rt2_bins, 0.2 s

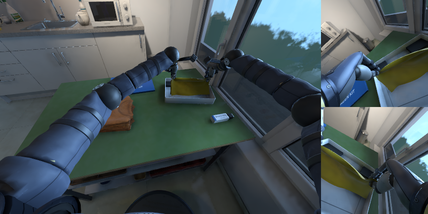R 780 -187 113, 12 8 -99, 98 13 13, 0, tips 16 31 123, 24 44 124, 6 42 123, -10 43 56, -22 42 51. L 760 18 119, 14 -6 -99, -99 -9 -13, 0, tips 16 -43 125, 24 -51 126, 6 -48 126, -10 -43 56, -22 -42 51. Base. Camera 130 11 501, 68 10 -72, 14 -99 0

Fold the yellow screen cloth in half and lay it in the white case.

0 117 127 148 128 130 128 255 128 128 128 128 128 128 128 128 128 128 128 128 128 128 128 118 127 149 128 130 129 255 128 128 128 128 128 128 128 128 128 128 128 128 128 128 128 128 128 128
